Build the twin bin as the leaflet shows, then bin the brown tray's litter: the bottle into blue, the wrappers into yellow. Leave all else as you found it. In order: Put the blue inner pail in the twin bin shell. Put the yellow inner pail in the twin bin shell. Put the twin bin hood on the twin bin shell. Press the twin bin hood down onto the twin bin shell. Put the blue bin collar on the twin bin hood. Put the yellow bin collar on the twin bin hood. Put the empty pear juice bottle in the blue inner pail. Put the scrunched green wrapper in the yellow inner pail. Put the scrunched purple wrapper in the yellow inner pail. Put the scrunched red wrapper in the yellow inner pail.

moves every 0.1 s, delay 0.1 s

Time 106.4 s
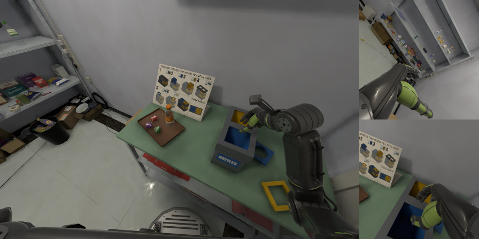C548 R569606330470594516547500588046t515516624i524577625m506577625r490541566l479539559e599619260 L381524328486504599596478515096t515512623i521394624m504394625r487393622l472396602e375576258 E503547

B500500499
B498501492
B495503478
B492505461
B489507448
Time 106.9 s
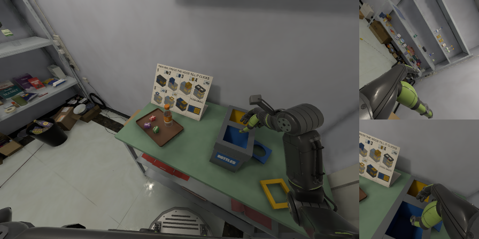C548 R569606330470594515547501588046t515516624i524577625m506577625r490541566l479539559e599619259 L381523328486504599596478515096t515512623i521394624m504394625r487393622l472396602e375576257 E503547

R500498498 B487509438
B486510432
R500499499 B486510431
B486509433
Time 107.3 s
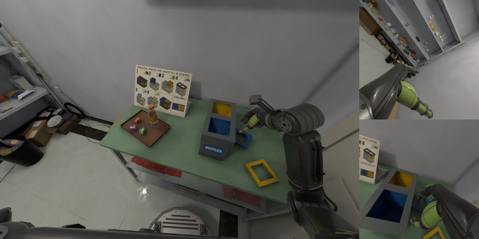C548 R569606330470594516547500588046t515516624i524577625m506577625r490541566l479539559e599619260 L381523328486504599596478515096t515512623i521394624m504394625r487393622l472396602e375576258 E503547

B487508438
B489507448
B492505461
B495503476
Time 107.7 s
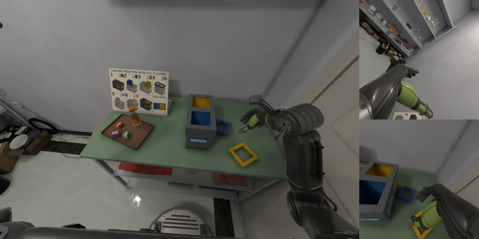C548 R569606330470594516547500588046t515516624i524577625m506577625r490541566l479539559e599619260 L381523328486504599596478515096t515512623i521394624m504394625r487393622l472396602e375576258 E503547

hold
hold
hold
hold
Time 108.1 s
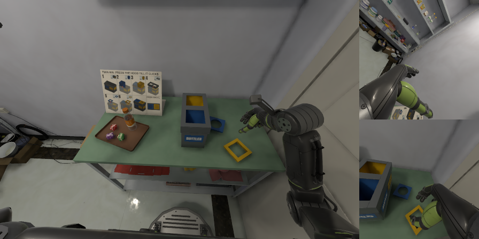C548 R569606330470594516547500588046t515516624i524577625m506577625r490541566l479539559e599619260 L381524328486504599596478515096t515512623i521394624m504394625r487393622l472396602e376576258 E503547

hold
R500511508501499501500
R499524520502498502500
R499532528502498503500
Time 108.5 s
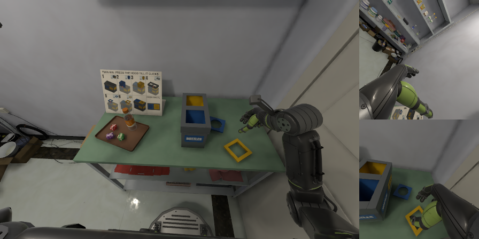C548 R569608332469594516546500589046t515516624i524577625m506577625r490541566l479539559e599620259 L381523328486504599596478515096t515512623i521394624m504394625r487393622l472396602e376576258 E503547

R499535531502498504500
R499537532503498504500
R498538532504498504500
R498538532503498504500
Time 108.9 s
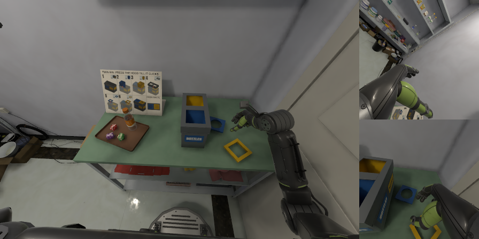C548 R567623345464592517543500590046t515516624i524577625m506577625r490541566l479539559e594623256 L381524328486504599596478515096t515512623i521394624m504394625r487393622l472396602e375576258 E503547

R499538532503498503500
R499537533504498503500
R499536532504499503500
R499530526503499503500
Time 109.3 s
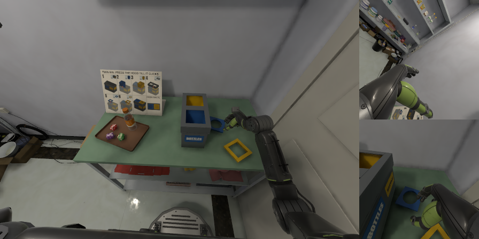C548 R566640359459589519540499592046t515516624i524577625m506577625r490541566l479539559e589625258 L381524328486504599596478515096t515512623i521394624m504394625r487393622l472396602e376576258 E503547

R500522519502499502500
R500512510
R501503503
hold
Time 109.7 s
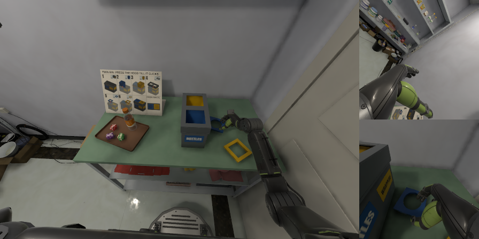C548 R565650368455587520538499592046t515516624i524577625m506577625r490541566l479539559e586625261 L381524328486504599596478515096t515512623i521394624m504394625r487393622l472396602e376576257 E503547

hold
R493506502501500501500t500506500i500496500m500495500
R486514505
R484519505t500506500i500496500m500495500
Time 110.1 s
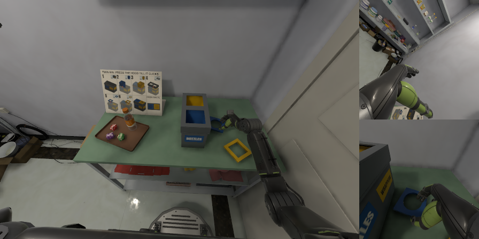C548 R564651369455587521539498592044t515517624i523577625m506576625r490541566l479539559e585625261 L381523328486504599596478515096t515512623i521394624m504394625r487393622l472396602e375576258 E503547

R488519504t500505500i500496500m500495500
R493519502t500504500i500496500m500495500
R498516500t500504500i500496500m500495500
R500509499t500504500i500496500m500495500
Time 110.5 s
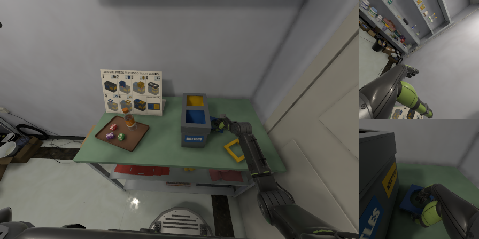C548 R558660370455587521538498592031t515524625i523571625m506569625r490541566l479539559e580627262 L381524328486504599596478515096t515512623i521394624m504394625r487393622l472396602e376576257 E503547

Rt499504500i500496500m500495500
Rt499505500i500496500m500495500
Rt500505500i500496500m500495500
Rt500505500i500496500m500495500
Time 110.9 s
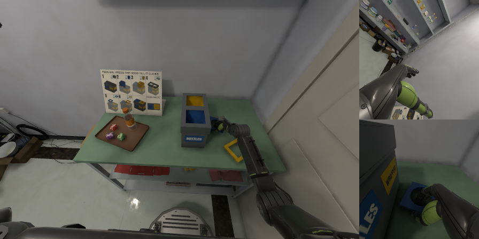C548 R558662370455587521538498592021t515529625i523566625m506563625r490541566l479539559e580627262 L381523328486504599596478515096t515512623i521394624m504394625r487393622l472396602e376576257 E503547

Rt500505500i500496500m500495500
Rt500500499i500496500m500500499
Rt500500499i500496500
Ri500495500
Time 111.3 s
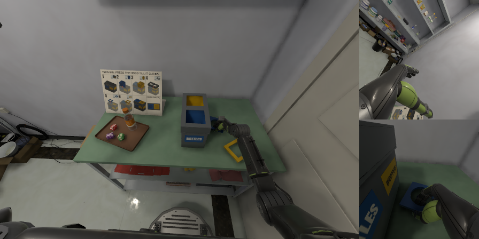C548 R558662370455587521538498592014t515531625i524561625m506560626r490541566l479539559e580627262 L381524328486504599596478515096t515512623i521394624m504394625r487393622l472396602e376576257 E503547

Rt501506499i500500499m500497500
Rt501512497i499498499m500495499r500500498l500500498
R501497499t502517495i499496498m500493497r500500497
R501483499i499494498l501500497
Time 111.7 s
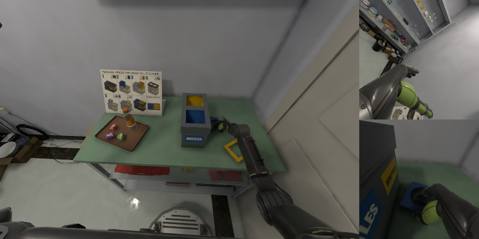C548 R558662370455587521538498592013t515532624i524560625m506560625r490541566l479539559e580627262 L381524328486504599596478515096t515512623i521394624m504394625r487393622l472396602e376576257 E503547

R501468499t501514496m499492497r500500497
R501463499r500500497l501501498
R501469498t499509497i500497499r500500497l500500498
R501481499t498509497m500491496r500500497l500500498
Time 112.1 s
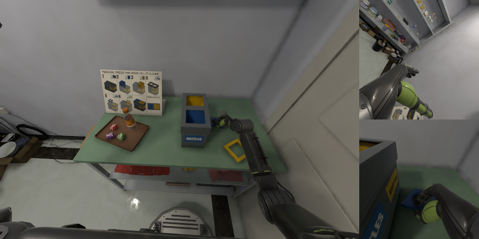C548 R558652370455587521539498592008t517536624i523558624m506560626r490541562l479540556e581626263 L381524328486504599596478515096t515512623i521394624m504394625r487393622l472396602e376576257 E503547

Rt497507498i499500500l500500498
Rt496505499i500501501r500501497l500501498
R501499499500499500500m500492496l500501498
Rt496506498l500501498
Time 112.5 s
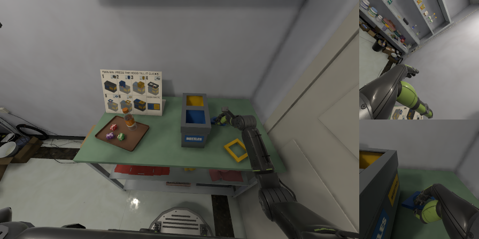C548 R558647370455587521539498592008t517536624i523557624m506560626r490541559l479540553e582625264 L381524328486504599596478515096t515512623i521394624m504394625r487393622l472396602e376576257 E503547

Rr499501498
R501497498
R502484493502497501500
R505468487503494502500
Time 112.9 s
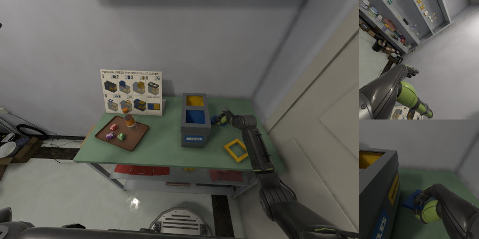C548 R558647370455587520538498593009t517535624i523557625m506559625r490542556l478541551e582625264 L381524328486504599596478515096t515512623i521394624m504394625r487393622l472396602e376576257 E503547

R508456483504492503500t496508497i500499499r500501499
R508451482505491504500
R508449481506490504500t496510497i499498499
R508449481506490503500t496511496m500491496l500501500
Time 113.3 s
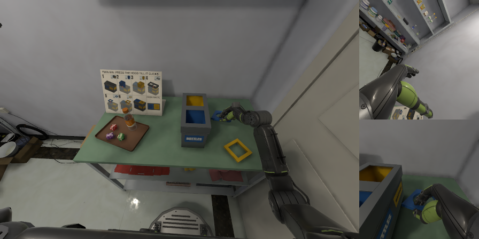C548 R561630364449584520528494596008t516535624i523557624m506559625r490542556l478541551e589623262 L381523328486504599596478515096t515512623i521394624m504394625r487393622l472396602e375576257 E503547

R507448481505490503500
R504449481505490504500i500498500m500490496
R493454479506489504500
R479462478506488504500
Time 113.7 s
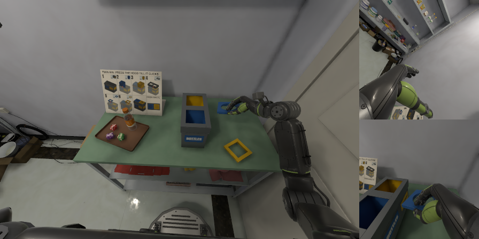C548 R563608357442579520515487598008t516535624i523556624m506560625r490543556l478542551e598618262 L381523328486504599596478515096t515512623i521394624m504394625r487393622l472396602e375576257 E503547

R465477481505489504500
R454490484505491503500
R449498485505492503500
R449501486504492503500
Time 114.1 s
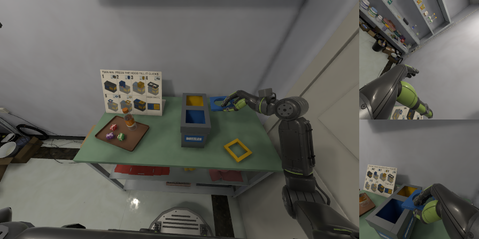C548 R549597349436575517501479598007t515535624i523555624m506560625r490543556l478542551e596619264 L381523328486504599596478515096t515512623i521394624m504394625r487393622l472396602e375576258 E503547

R452507488503494503500
R457513491503496502500i500500499m500489495
R466516494
R476516497
